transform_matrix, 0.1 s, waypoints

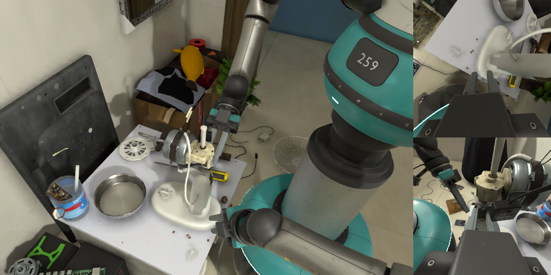R 212 -189 212, 63 64 -45, 71 -70 -1, 17. L 238 -75 106, 12 -56 -82, -13 -83 54, 20. Camera 431 223 752, -32 -64 -70, -92 40 6
right matrix: 0.319 0.710 0.627 0.212 0.313 -0.704 0.638 -0.189 0.895 -0.008 -0.447 0.212; gripper: 0.017
left matrix: 0.984 -0.131 0.120 0.238 -0.043 -0.830 -0.556 -0.075 0.172 0.542 -0.823 0.106; gripper: 0.020

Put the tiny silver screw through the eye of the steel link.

right matrix: 0.320 0.709 0.628 0.213 0.317 -0.705 0.634 -0.190 0.893 -0.004 -0.451 0.212; gripper: 0.019
left matrix: 0.985 -0.130 0.116 0.238 -0.045 -0.834 -0.550 -0.075 0.168 0.536 -0.827 0.106
